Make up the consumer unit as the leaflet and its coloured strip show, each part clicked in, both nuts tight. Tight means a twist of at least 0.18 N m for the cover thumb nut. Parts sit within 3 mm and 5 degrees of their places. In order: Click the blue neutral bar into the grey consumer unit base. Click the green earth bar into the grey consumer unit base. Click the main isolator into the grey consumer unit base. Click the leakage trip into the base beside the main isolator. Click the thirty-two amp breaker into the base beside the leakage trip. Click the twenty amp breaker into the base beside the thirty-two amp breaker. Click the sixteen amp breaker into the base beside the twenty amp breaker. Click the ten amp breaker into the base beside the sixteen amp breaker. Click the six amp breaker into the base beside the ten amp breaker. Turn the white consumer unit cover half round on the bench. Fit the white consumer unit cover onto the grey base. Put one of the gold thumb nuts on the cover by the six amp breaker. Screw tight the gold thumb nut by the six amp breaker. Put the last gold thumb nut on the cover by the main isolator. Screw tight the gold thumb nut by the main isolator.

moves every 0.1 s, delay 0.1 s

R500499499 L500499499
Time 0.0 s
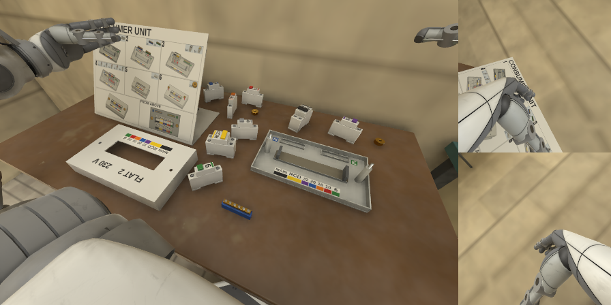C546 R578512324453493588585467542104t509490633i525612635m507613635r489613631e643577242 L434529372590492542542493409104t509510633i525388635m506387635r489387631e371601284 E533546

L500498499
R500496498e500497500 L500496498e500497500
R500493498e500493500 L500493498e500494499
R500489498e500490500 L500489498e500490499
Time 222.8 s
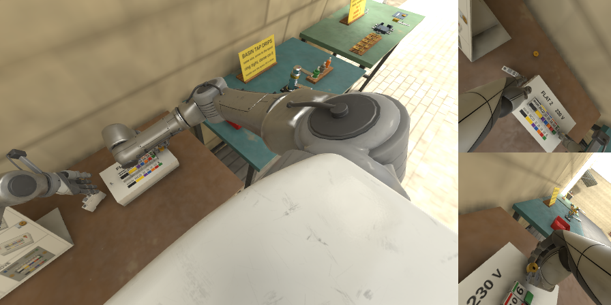C559 R425673360500600500564500577017t516534634i526565635m507568635r489547561e493595350 L390644320553545572553416514040t530396601i529345604m505334611r481344605e386618203 E457558

R501500499500514500500t499515495
Rt499515496
R500500499500502500500t499515496m499491496
Rt499514496
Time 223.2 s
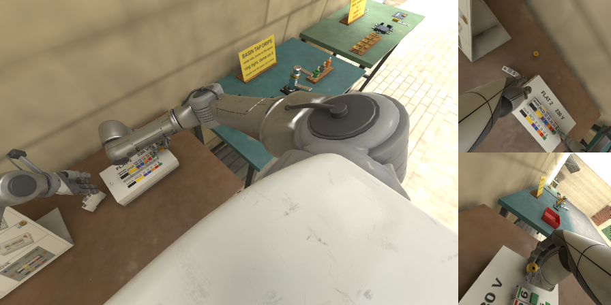C559 R425673360500600500576500565017t516534634i526565635m507568636r489547561e490597347 L390644320553545572553416514040t530396601i529345604m505334611r481344605e386618203 E457558

Rt499514496
Rt499510497i499495498m500493497
Rt500503499i500498499m500498499
Rt500499500i500501500m500500501
Rm500501500
Rt500499500i500501500
R501500500t500499500i500501500m500500499
Rt500497500i500503500m500502500
Rt499495500i499507500m500506500r500499503
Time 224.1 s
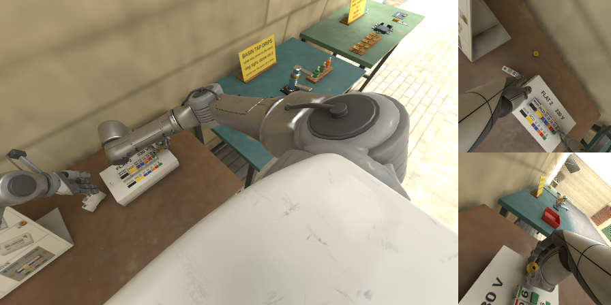C559 R425673360500600500576500565021t515532634i526568635m507571636r489547561e489597347 L390644320553545572553416514040t530396601i529345604m505334611r481344605e386618203 E457558

Rr500498506
Rm500503500r500497507
Rt500499500m500500499r500499506
Rm500499500r500499504
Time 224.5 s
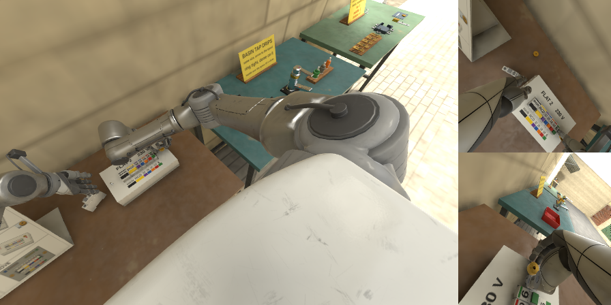C559 R425673360500600500576500565032t515527634i526575635m507576636r489544567e489597347 L390644320553545572553416514040t530396601i529345604m505334611r481344605e386618203 E457558

R501499499500499500500m500499500r500500503e499496502
R501499499500493500500
R501499500500485500500
R502499499500475500500
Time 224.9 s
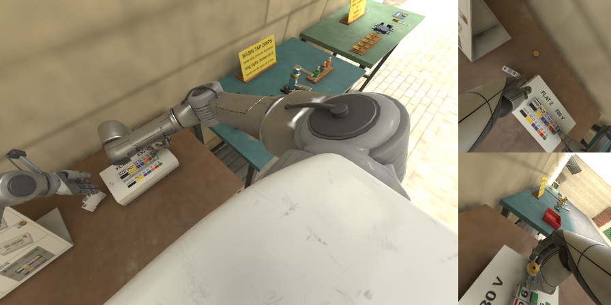C559 R425673360500600500573500568032t515527634i526575635m507575635r489543571e490596348 L390644320553545572553416514040t530396601i529345604m505334611r481344605e386618203 E457558

R503499499500466501500
R502499499500458501500e524483523
R502499499500452500500
R502498499500448500500e530476526
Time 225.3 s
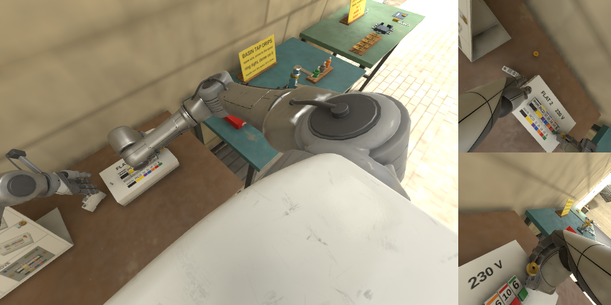C559 R425673360500600500524500597032t515527634i526575635m507575635r489544571e500589358 L390644320553545572553416514040t530396601i529345604m505334611r481344605e386618203 E457558

R503498499499448501500
R502498499499448501500e533474523
R502499499500447501500
R501499500499448501500e526477515
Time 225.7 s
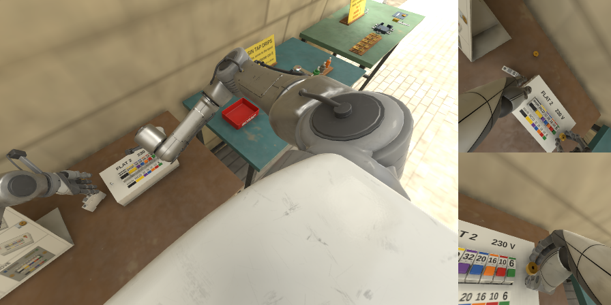C559 R426672360500600501457500590032t515527634i526575635m507575635r489544571e510581366 L390644320553545572553416514040t530396601i529345604m505334611r481344605e386618203 E457558

R501499501499449501500
R501499501499454501500
R501499501499462501500
R501499501499471501500
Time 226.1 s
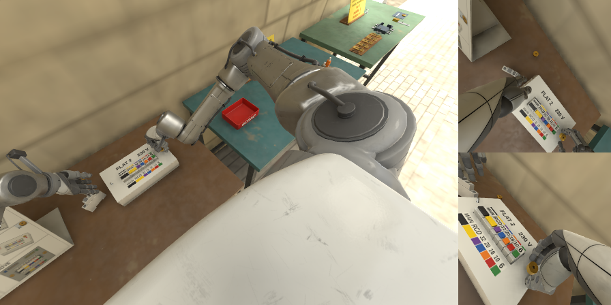C559 R426673359500600501407500537032t515527634i526575635m507575635r489544571e519572371 L390644320553545572553416514040t530396601i529345604m505334611r481344605e386618203 E457558

R500499500499479500500
R500499500499489500500
hold
hold
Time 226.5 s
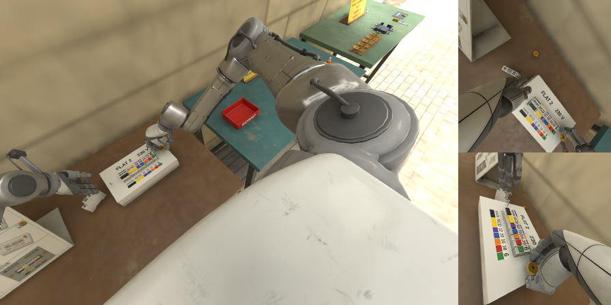C559 R426673360500600500400500505032t515527634i526575635m507575635r489544571e519568372 L390644320553545572553416514040t530396601i529345604m505334611r481344605e386618203 E457558

hold
Rt500502500m500498500
Rt501505500i500496501m500495500
R500500499i500493501m500495500
Rt501504500i500496500m500495500
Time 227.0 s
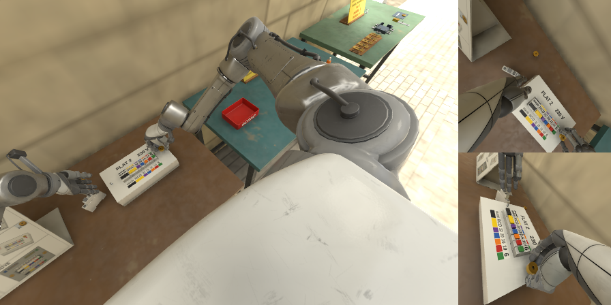C559 R426673360500600500400500505024t515531634i526571636m507571636r489544571e519568372 L390644320553545572553416514040t530396601i529345604m505334611r481344605e386618203 E457558

Rt501504500i500495500m500495500
Rt500500499i500497499m500499499
Rt500504498i500496499m500497498r500500498
Rt501509497i499495498m500495497r500500497
Rt501510498r500500497
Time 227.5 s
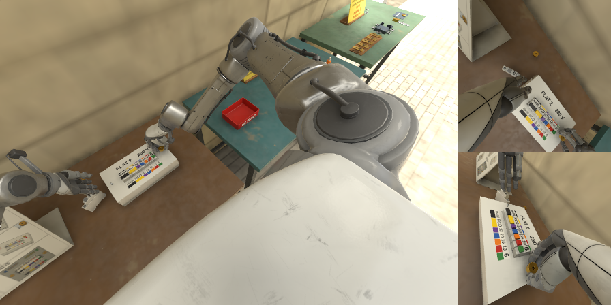C559 R426673360500600500400500505019t516533633i526567635m507569635r489544570e519569372 L390644320553545572553416514040t530396601i529345604m505334611r481344605e386618203 E457558

Rt500509498r500500497
R501499499501501500500t500508498r500500497
R501499499501507500500t500508498r500500497e500500500
R501499499500515500500t500508498r500501497
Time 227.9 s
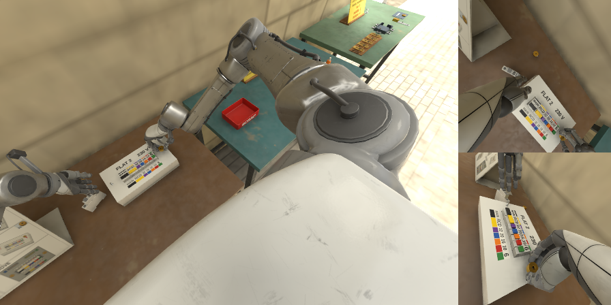C559 R426673360500600500400500507018t516534633i526567635m507569635r489544566e519569372 L390644320553545572553416514040t530396601i529345604m505334611r481344605e386618203 E457558

R501499499500525500500t500508498r500501497
R501499499500534500500t500508498r500501497e500515496
R500499499500543501500t500509498i499495499r500501497
R500499499500549500500t500510497i499494498m500494498e483523489
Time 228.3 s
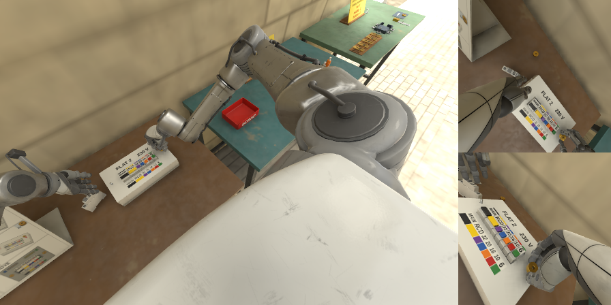C559 R426673360500600499412500547018t516534634i526567635m507569635r489545562e520573371 L390644320553545572553416514040t530396601i529345604m505334611r481344605e386618203 E457558

R500499499501551500500t500512496i499493498r500501499e474522486
R500500499501552500500t500512496m499493498r500501499
R500499499501553499500t500513496e467525479
R500499499501553499500t500513496m500494498
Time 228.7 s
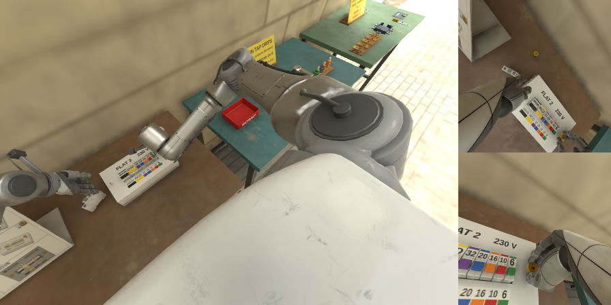C559 R426673360499600499470500595017t516534633i526567635m506568635r489546560e512583365 L390644320553545572553416514040t530396601i529345604m505334611r481344605e386618203 E457558

R500499499501552499500t500513496e465524473
R501499499500551499500t500513496m500495498
R501499499500546499500t500513496e470516474
R501499499501539499500t500513496
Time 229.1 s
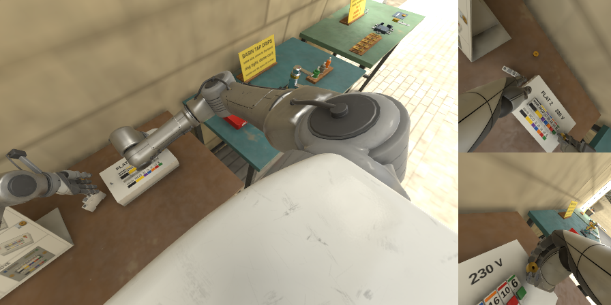C559 R426673360499600500545501589017t516534633i526567635m507568635r489546560e498593355 L390644320553545572553416514040t530396601i529345604m505334611r481344605e386618203 E457558

R501499498501529499500t500513496
R501499498500521500500t500512496
R502499499500511500500t500512497
Rt500512497i498492498
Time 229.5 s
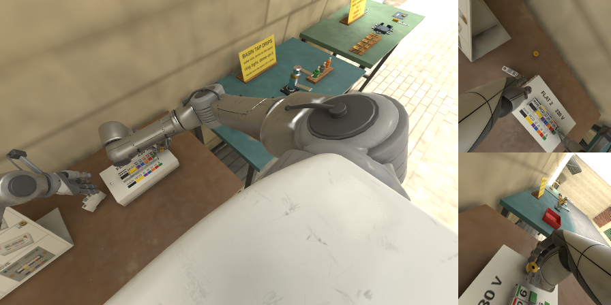C559 R426673360500600500576500565017t516534633i526567635m506568635r489546560e491598347 L391644320553545572553416514040t530396601i529345604m505334611r481344605e386618203 E457558

Rt500512497
Rt500512496
R501499499500500500500t500512496
Rt500512496
Rt500512496
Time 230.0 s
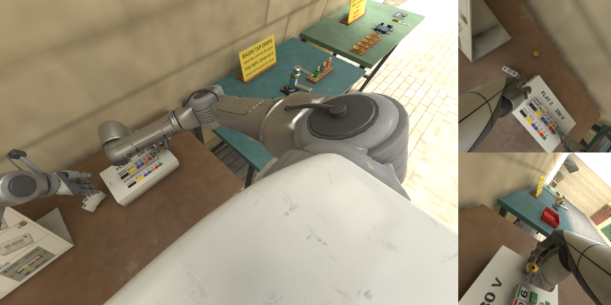C559 R426673360500600501577499564017t516534633i526567636m506568635r489546560e490598346 L391644320553545572553416514040t530396601i529345604m505334611r481344605e386618203 E457558

Rt500512496i498492497
Rt500510497i498493497m500496498
R502499499t500504499i499497499m500498499
Rt500499500i500500501m500501500
Ri500501500
Rm500501500
Rt500499500i500501500m500501500
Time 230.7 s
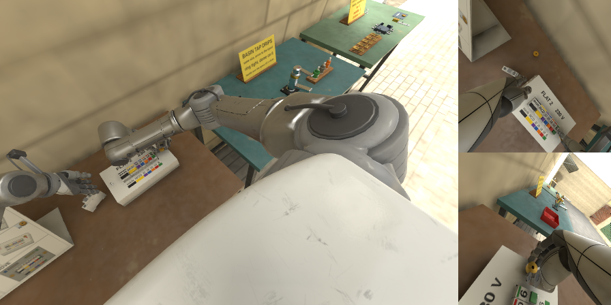C559 R426673360500600501577499564020t516533634i526569636m506569635r489546560e490598346 L390644320553545572553416514040t530396601i529345604m505334611r481344605e386618203 E457558

Rt500498500i500502500m500502500
Rt499494500i500506500m500505500r500499502
Rr500499506
Rt499497500r500499506
Ri499500500r500499506
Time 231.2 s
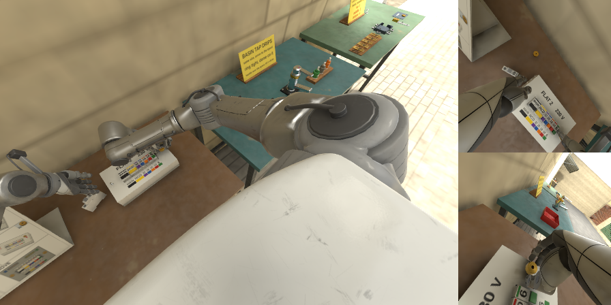C559 R426673360500600500577500564030t515528634i526575636m506574635r489545563e490598346 L390644320553545572553416514040t530396601i529345604m505334611r481344605e386618203 E457558

R501499500500494500500t500500501r500499505
R501500500500485501500r500499504
R501500499500476501500
R502499499500468500500r500499501
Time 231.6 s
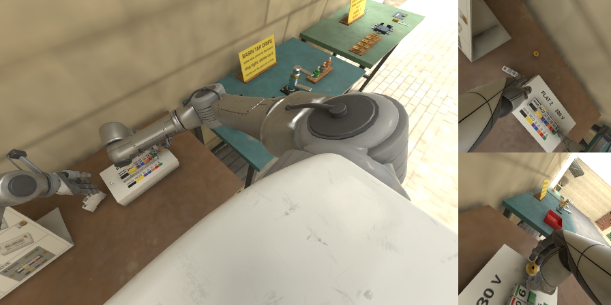C559 R426673360500600500570500572032t515527634i525575636m506574635r489544570e492598348 L390644320553545572553416514040t530396601i529345604m505334611r481344605e386618203 E457558

R502499500500460500500e521484523
R502499500500453500500r500500501
R502498500500449500500e530476527
R502498500500448500500
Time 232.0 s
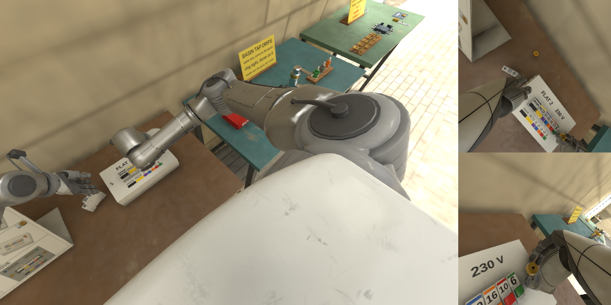C559 R426673360500600501518499598031t515527634i525575636m506574635r489543571e501591357 L390644320553545572553416514040t530396601i529345604m505334611r481344605e386618203 E457558

R502498500499448501500e533474523
R502500500499448501500
R501499500499448500500e529474517
R501499500499448500500
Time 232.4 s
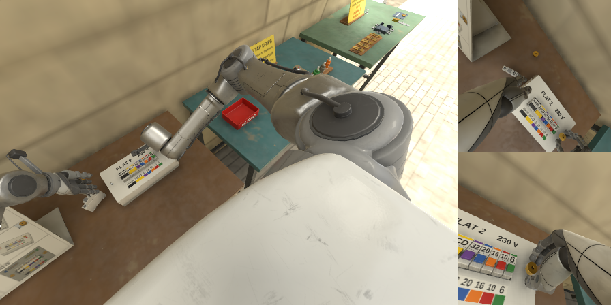C559 R426673360500600501443499582031t515527634i525575636m506574635r489544572e514581367 L390644320553545572553416514040t530396601i529345604m505334611r481344605e386618203 E457558

R501499501499453501500e514477510
R501499501499460501500
R501499501499469501500
R500499500499478501500
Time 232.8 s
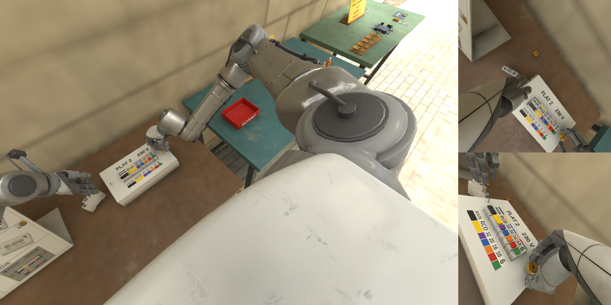C559 R426673360500600501404500526031t515527634i525575636m506574635r489544572e520571371 L390644320553545572553416514040t530396601i529345604m505334611r481344605e386618203 E457558

R500499500499488500500
hold
hold
hold
